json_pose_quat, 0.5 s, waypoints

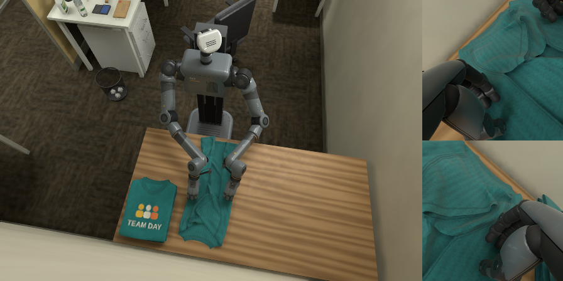R 714 46 28, 5 -1 -100, 100 -1 5, 26, tips 17 25 123, 25 68 124, 6 68 124, -14 68 121. L 679 240 24, 5 -1 -100, -98 19 -5, 26, tips 17 -26 123, 25 -68 125, 6 -68 124, -14 -68 121. Base. Camera 1033 199 1557, -41 -7 -91, -17 99 0
{"right": {"position": [0.714, 0.046, 0.028], "rotation": [0.020, 0.710, 0.703, 0.015], "gripper": 0.026, "thumb": [0.017, 0.025, 0.123], "index": [0.025, 0.068, 0.124], "middle": [0.006, 0.068, 0.124], "ring": [-0.014, 0.068, 0.121]}, "left": {"position": [0.679, 0.240, 0.024], "rotation": [0.017, -0.636, 0.771, -0.021], "gripper": 0.026, "thumb": [0.017, -0.026, 0.123], "index": [0.025, -0.068, 0.125], "middle": [0.006, -0.068, 0.124], "ring": [-0.014, -0.068, 0.121]}, "base": [0.000, 0.000, 0.000]}

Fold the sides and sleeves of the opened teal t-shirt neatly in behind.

{"right": {"position": [0.716, 0.047, 0.024], "thumb": [0.016, 0.026, 0.123], "ring": [-0.015, 0.068, 0.121]}, "left": {"position": [0.681, 0.240, 0.020], "thumb": [0.016, -0.025, 0.124], "ring": [-0.015, -0.069, 0.121]}}
